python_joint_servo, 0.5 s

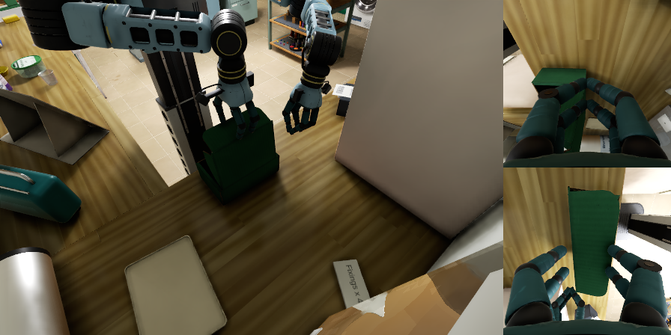R joints 103 23 -107 83 -73 82 57, 502 -81 238, -7 0 -100, -100 1 7, 57, tips 18 -36 131, 19 37 131, -19 36 131, -19 -36 131. L joints 72 28 -76 73 -93 79 41, 551 85 156, -2 -30 -95, 100 -2 -2, 0, tips 19 5 130, 19 -5 131, -19 -5 131, -19 5 131. Torso joints 883. Base. Camera 942 -342 656, -54 36 -76, 61 79 -6
right.servo_j([1.801, 0.405, -1.861, 1.453, -1.280, 1.440, 0.999])
right.gripper.move(0.057)
right.move_thumb(0.018, -0.036, 0.131)
right.move_index(0.019, 0.037, 0.131)
right.move_middle(-0.019, 0.036, 0.131)
right.move_ring(-0.019, -0.036, 0.131)
left.servo_j([1.251, 0.489, -1.333, 1.281, -1.625, 1.372, 0.721])
left.gripper.move(0.000)
left.move_thumb(0.019, 0.005, 0.130)
left.move_index(0.019, -0.005, 0.131)
left.move_middle(-0.019, -0.005, 0.131)
left.move_ring(-0.019, 0.005, 0.131)
torso.move(0.883)
base.move(0.000, 0.000, 0.000)

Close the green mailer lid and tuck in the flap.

right.servo_j([1.725, 0.441, -1.914, 1.578, -1.249, 1.390, 1.062])
right.gripper.move(0.061)
right.move_thumb(0.018, -0.038, 0.131)
right.move_index(0.019, 0.039, 0.131)
right.move_middle(-0.019, 0.038, 0.131)
right.move_ring(-0.019, -0.038, 0.131)
left.servo_j([1.250, 0.477, -1.335, 1.267, -1.628, 1.367, 0.719])
left.move_thumb(0.019, 0.005, 0.129)
left.move_index(0.019, -0.003, 0.128)
left.move_middle(-0.019, -0.002, 0.129)
left.move_ring(-0.019, 0.003, 0.129)
